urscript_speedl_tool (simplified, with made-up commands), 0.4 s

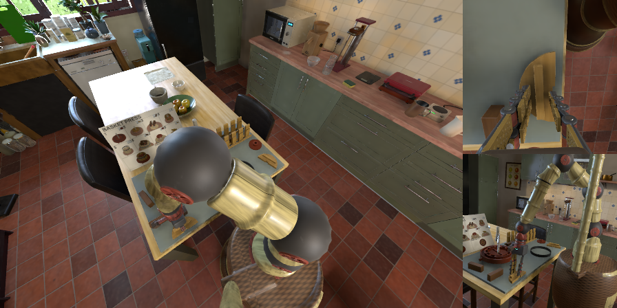R -245 854 162, -9 99 -7, 59 0 -81, 31. Base. Camera 911, 0 82 57, 100 0 0

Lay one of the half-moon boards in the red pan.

speedl(in_tool([0.061, 0.002, -0.007, -0.01, 0.00, 0.00]), a=5)
rq_move(218)
set_base([0.000, 0.000, 0.000])
